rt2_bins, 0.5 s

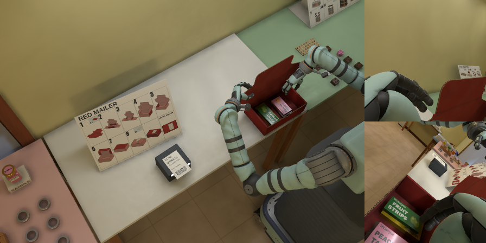R 451 -55 919, -6 8 -99, 11 99 8, 40, tips 13 12 105, 18 66 106, 3 64 105. L 492 175 1054, -11 -87 -48, -95 23 -20, 23, tips 13 -22 104, 18 -57 105, 3 -58 105. Base. Camera -116 890 2404, 42 -26 -87, -54 -84 -1

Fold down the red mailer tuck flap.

0 128 81 161 163 166 81 184 128 134 127 128 122 127 128 126 128 152 106 142 110 147 153 181 128 128 128 128 128 128 128 128 128 128 128 128
